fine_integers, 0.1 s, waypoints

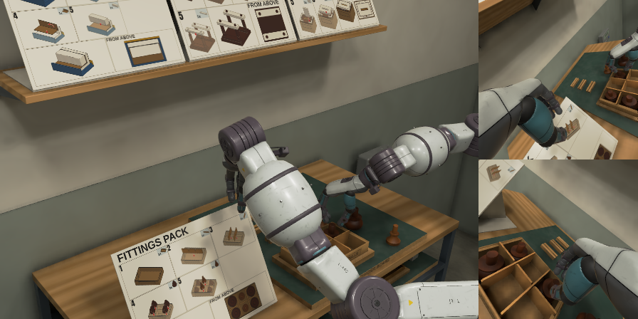R 721 238 120, 7 4 -100, 93 35 8, 26, tips 21 36 153, 31 81 154, 5 83 155. L 733 629 322, -1 0 -100, -87 50 1, 32, tips 22 -32 154, 30 -84 155, 6 -84 154. Base. Camera -192 1451 1026, 68 -60 -43, -65 -76 3
72081,23793,12029,17692,25496,1077,2570,2131,3553,15326,3052,8063,15415,516,8262,15466,73293,62926,32155,15705,-27165,-60,3205,2154,-3166,15373,2964,-8404,15470,587,-8418,15394,0,0,0

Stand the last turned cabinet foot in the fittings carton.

72361,22113,13429,17696,25506,1062,3394,2137,3134,15323,3063,8450,15420,516,8634,15471,73293,62912,32155,15707,-27166,-62,3237,2173,-3174,15375,2956,-8277,15412,589,-8424,15391,51,45,2
